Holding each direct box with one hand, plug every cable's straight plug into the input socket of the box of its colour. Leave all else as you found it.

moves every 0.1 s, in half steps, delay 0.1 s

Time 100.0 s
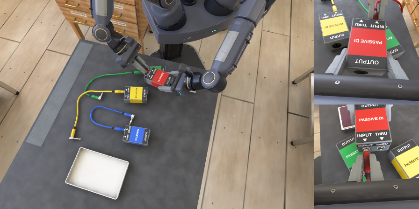C569 R492672356565569469457500410011e469562406 L509673343429562534543500590065e585604386

hold
hold
hold
hold
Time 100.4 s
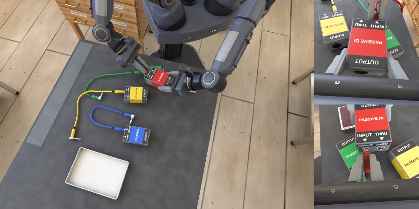C569 R492672356565569469457500410011e469562406 L509673343429562534543500590065e585604386

hold
hold
hold
hold
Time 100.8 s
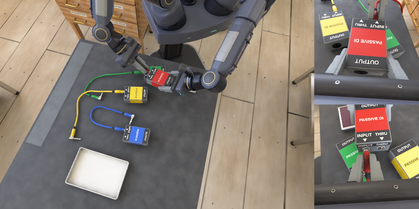C569 R492672356566569469457500410011e469562406 L509673343429562534543500590065e585604386

hold
hold
hold
hold
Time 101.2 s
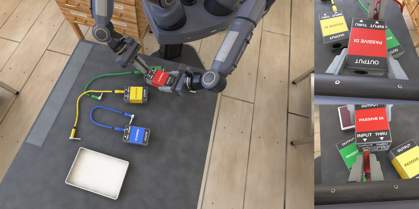C569 R492672356566569469457500410011e469562406 L509673343429562534543500590065e585604386

hold
hold
hold
R498498502500500500523
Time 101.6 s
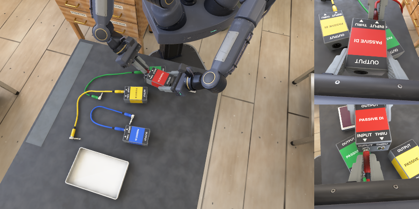C569 R492672356566569469457500410011e469562406 L509673343429562534543500590065e585604386

hold
hold
hold
hold
